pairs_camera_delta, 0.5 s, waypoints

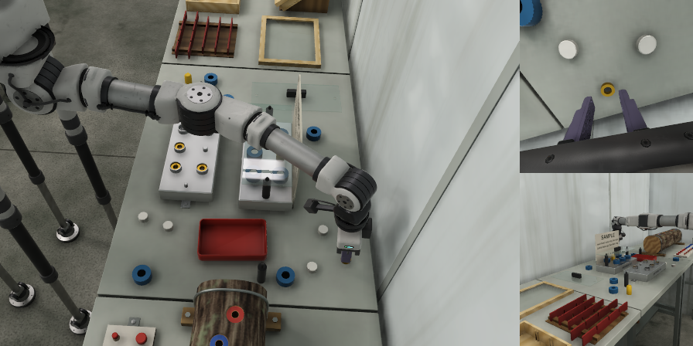R 196 173 1042, 7 63 77, 15 -77 62, 36. Base. Camera 968, 4 -62 -78

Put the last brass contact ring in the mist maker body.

position x=+7 y=+3 z=+5 rotation rx=+0.0 ry=+0.5 rz=-0.2 | base forward=+0 left=+0 turn_left=+0.0
